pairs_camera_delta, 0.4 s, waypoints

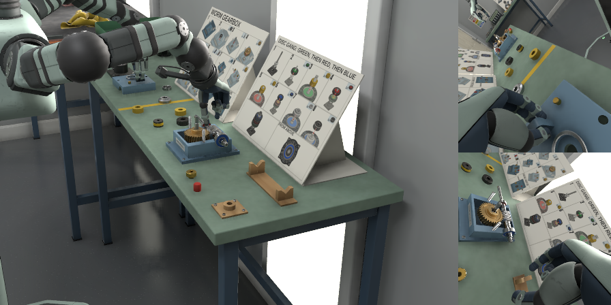R -40 -82 1434, -1 91 41, 51 -35 79, 20, tips 13 16 105, 13 62 105, 5 37 62, -9 34 55. L -317 -265 2134, -1 91 42, -45 -38 81, 8, tips 12 -31 104, 20 -51 105, 5 -51 105, -8 -34 50. Base. Camera 695, 1 -91 -42

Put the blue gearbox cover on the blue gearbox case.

R: position x=+0 y=+0 z=+0 grip=-1 thumb thumb_x=+0 thumb_y=+0 thumb_z=+0 index index_x=+0 index_y=+0 index_z=+0 middle middle_x=+0 middle_y=+0 middle_z=+0 ring ring_x=+0 ring_y=+0 ring_z=-1 | L: position x=+1 y=-26 z=-13 rotation rx=+6.4 ry=-4.2 rz=+7.7 grip=-8 thumb thumb_x=+3 thumb_y=-21 thumb_z=-9 index index_x=-2 index_y=+9 index_z=-4 middle middle_x=-1 middle_y=+10 middle_z=-5 ring ring_x=+0 ring_y=-1 ring_z=-2 | base forward=+0 left=+0 turn_left=+0.0
